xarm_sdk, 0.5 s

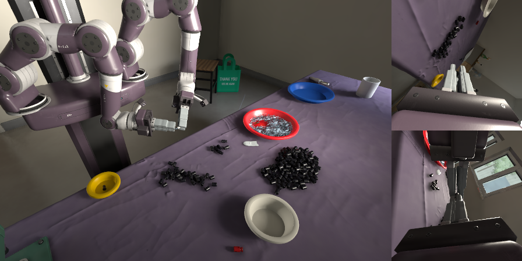R 363 181 880, 69 72 -11, 24 -9 97, 3. L 381 213 879, 65 -62 -44, 52 -5 85, 11. Camera 884 -120 1313, -62 49 -61, 63 78 -2
right.set_servo_cartesian([362.7, 180.6, 879.8, 96.2, -13.7, 134.6])
right.set_gripper_position(24)
left.set_servo_cartesian([380.5, 212.7, 878.6, 117.2, 16.9, 55.1])
left.set_gripper_position(95)

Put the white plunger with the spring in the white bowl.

right.set_servo_cartesian([362.1, 182.1, 880.7, 95.0, -14.1, 139.9])
right.set_gripper_position(1)
left.set_servo_cartesian([380.5, 212.0, 878.7, 117.2, 16.9, 55.1])
left.set_gripper_position(3)
